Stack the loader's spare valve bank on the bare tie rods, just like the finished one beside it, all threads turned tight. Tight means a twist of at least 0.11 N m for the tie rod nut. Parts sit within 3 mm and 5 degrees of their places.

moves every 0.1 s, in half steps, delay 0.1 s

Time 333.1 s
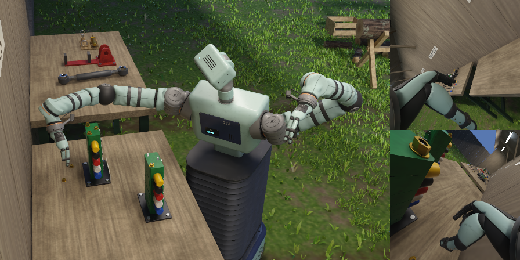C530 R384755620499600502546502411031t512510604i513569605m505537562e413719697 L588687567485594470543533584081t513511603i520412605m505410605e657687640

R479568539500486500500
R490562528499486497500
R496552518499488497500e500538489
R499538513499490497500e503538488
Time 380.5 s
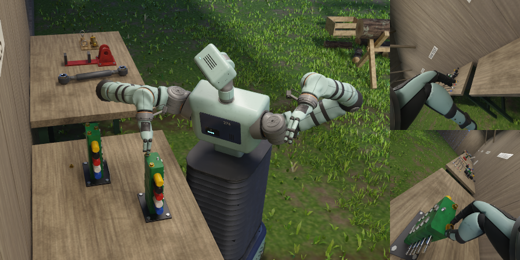C530 R468729601499600500508500400007t513526604i513553606m506538558e419705679 L588687567485594470543533584081t513511603i520412605m505410605e658686640

Rt490502500i508498500
Rt489505500i510496500
Rt493506500i507495500
Rt500508500i501493499
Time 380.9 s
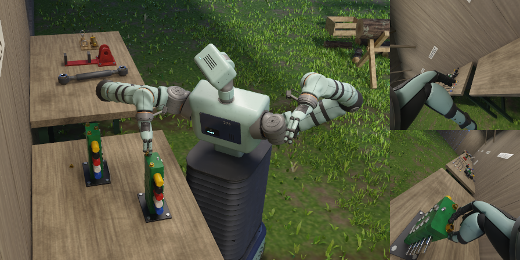C530 R468729601499600500508500400005t503528604i522552606m506538558e419705679 L588687567485594470543533584081t513511603i520412605m505410605e657686640

Rt507511499i496489498
Rt510512498i495488496
Rt511507499i496492498
Rt510507498i496493497
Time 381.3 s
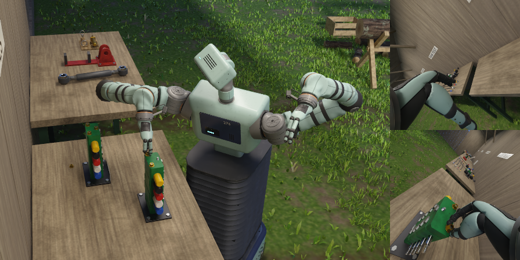C530 R468729601499600500508500400000t504533604i521546605m506538558e419705679 L588687567485594470543533584081t513511603i520412605m505410605e657686640

Rt510507498
Rt509509497
Rt509510496i497491496
Rt509511496i497490496
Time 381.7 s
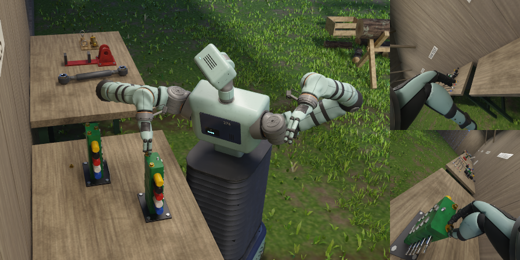C530 R468729601499600500508500400000t507531605i519548606m506538558e419705679 L588687567485594470543533584081t513511603i520412605m505410605e657686640

hold
Rt508512496
Rt507513495i500488496
Rt503499500i498502500
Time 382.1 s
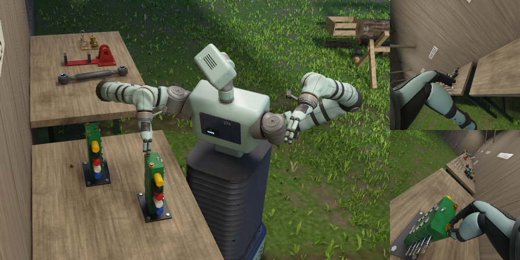C530 R468729601499600500508500400002t511530605i515550606m506538558e419705679 L588687567485594470543533584081t513511603i520412605m505410605e657686640

Rt502496499i498505499
Rt501495499
Rt497497500i502503500
Rt492500500i507500500
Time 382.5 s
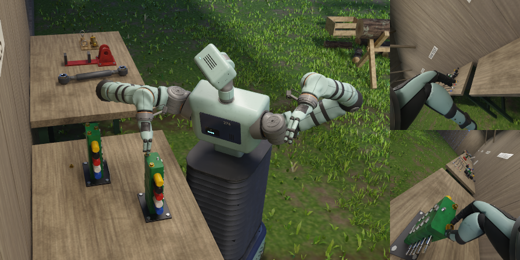C530 R468729601499600500508500400007t513526604i513554605m506538558e419705679 L588687567485594470543533584081t513511603i520412605m505410605e658686640

Rt489504500i510497500
Rt491505500i509495500
Rt497507500i503493500
Rt504510499i497490498
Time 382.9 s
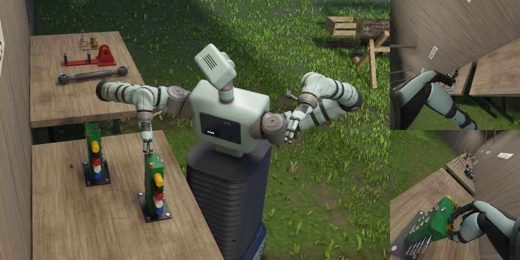C530 R468729601499600500508500400003t502529604i523551606m506538558e419705679 L588687567485594470543533584081t513511603i520412605m505410605e657686640

Rt509512498i494487496
Rt511508499i496492498
Ri497493498
Rt510507498i497493497
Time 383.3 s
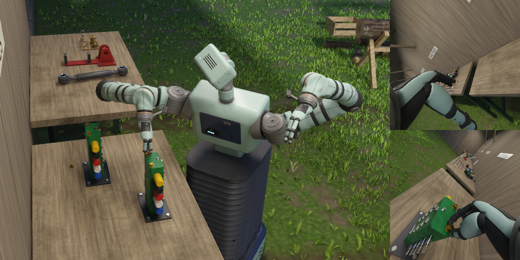C530 R468729601499600500508500400000t505533604i520547606m506538558e419705679 L588687567485594470543533584081t513511603i520412605m505410605e657686640

Rt509508497
Rt509509496i496491496
Rt509510496
Rt509511496i497490496
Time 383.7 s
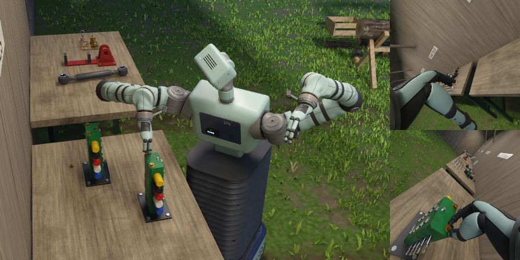C530 R468729601499600500508500400000t508530604i517549606m506538558e419705679 L588687567485594470543533584081t513511603i520412605m505410605e657686640

Rt508512496
hold
Rt502500500i499501500
Rt501497500i499503500
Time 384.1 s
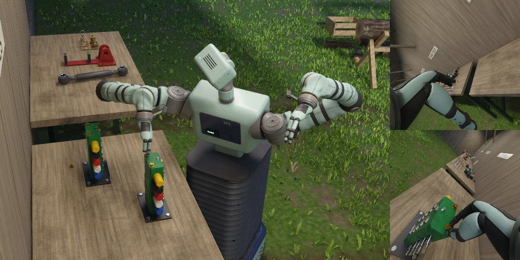C530 R467729601499600500508500400002t513529605i514550606m506538558e419705679 L588687567485594470543533584081t513511603i520412605m505410605e657686640

Rt501496500i499505500
Rt499497499i501503499
R499498502t494499499i505501499
Rt490502500i509498500
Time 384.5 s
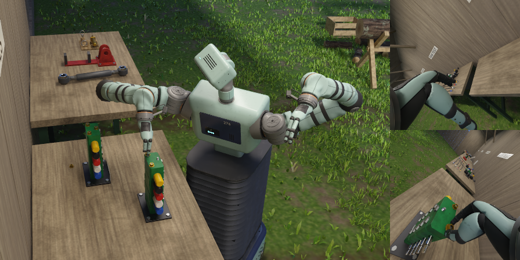C530 R468729601499600500508500400008t513526604i514554605m506538558e419705679 L588687567485594470543533584081t513511603i520412605m505410605e658686640

Rt489505500i509496500
Rt494506500i505494500
Rt502509499i500492499
Rt508511498i495489497
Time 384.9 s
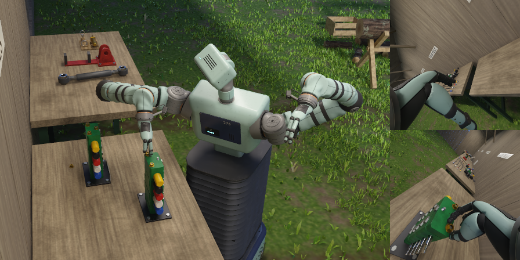C530 R467729601499600500508500400001t502530604i523550605m506538558e419705679 L588687567485594470543533584081t513511603i520412605m505410605e657686640

Rt510511498i495488497
Rt510507499i496492498
Ri497492497
Rt510508498
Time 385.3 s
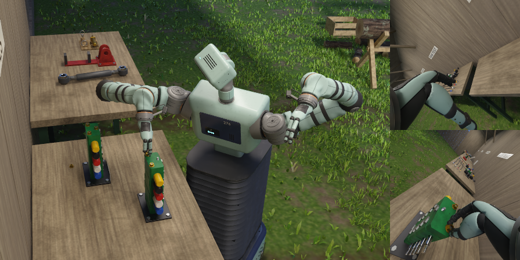C530 R468729601499600500508500400000t505532604i520547606m506538558e419705679 L588687567485594470543533584081t513511603i520412605m505410605e657686640

Rt509509497i497491496
Rt509510496
Ri497490496
Rt509512495
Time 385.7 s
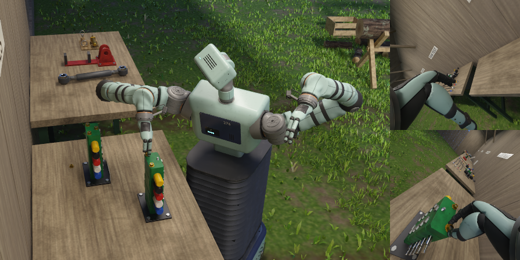C530 R467729601499600500508500400000t508531605i517549606m506538558e419705679 L588687567485594470543533584081t513511603i520412605m505410605e657686640

hold
hold
Rt502498500i498502500
Rt502495500i498505500
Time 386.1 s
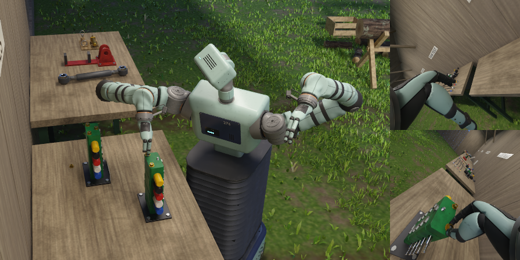C530 R467729601499600500508500400002t512530604i515550606m506538558e419705679 L588687567485594470543533584081t513511603i520412605m505410605e657686640

Rt501495500
Rt496498499i503502499
Rt491501500i508499500
Rt489504500i510496500
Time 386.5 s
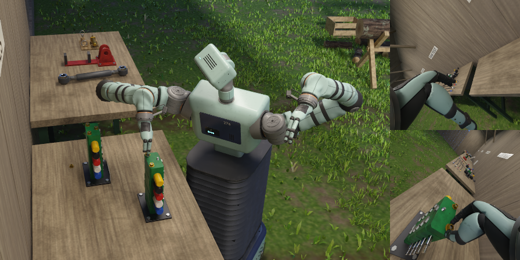C530 R468729601499600500508500400008t511525604i515554606m506538558e419705679 L588687567485594470543533584081t513511603i520412605m505410605e658686640

Rt492506500i507495500
Rt499508500i502493499
Rt506511499i497490498
Rt510512498i495488497
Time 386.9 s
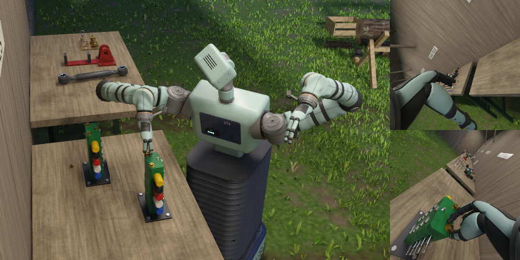C530 R468729601499600500508500400000t503532604i523548605m506538558e419705679 L588687567485594470543533584081t513511603i520412605m505410605e657686640

Rt511507499i496492498
R501498503i496493497
Rt509507498
Rt509508497i497491496
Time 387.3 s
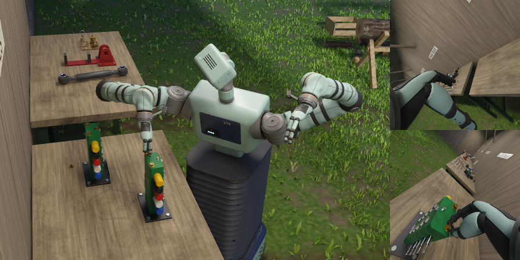C530 R467729601499600500508500400000t506532605i520548606m506538558e419705679 L588687567485594470543533584081t513511603i520412605m505410605e657686640

Rt509509496i497491496
Rt509510496i497490496
Rt509511496
Ri498489496
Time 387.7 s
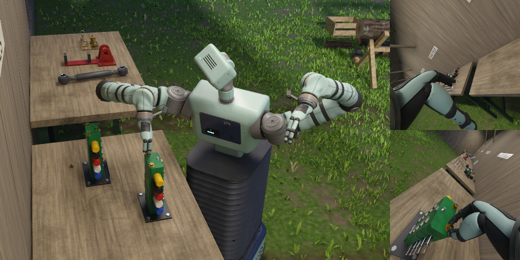C530 R468729601499600500508500400001t509530604i516549606m506538558e419705679 L588687567485594470543533584081t513511603i520412605m505410605e657686640

hold
Rt503499500i498501500
Rt502496499i499504499
Rt501496499i499505499
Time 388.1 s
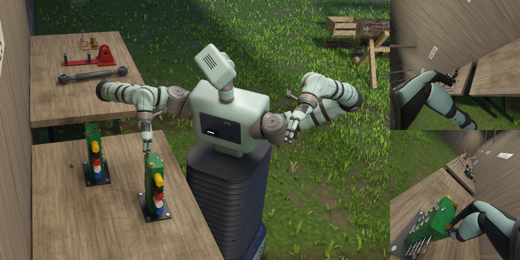C530 R468729601499600500508500400004t513529605i513551606m506538558e419705679 L588687567485594470543533584081t513511603i520412605m505410605e658686640

Rt498497499i502503499
Rt493499500i507501500
Rt489503500i510497500
Rt489505500i509495500
